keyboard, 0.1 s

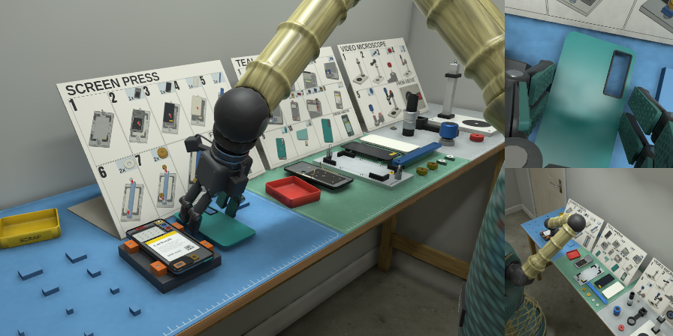R -82 383 728, -28 91 30, 73 0 68, 76. Base. Camera 1262, 0 37 93, 100 0 0

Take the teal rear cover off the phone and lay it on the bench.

> z15
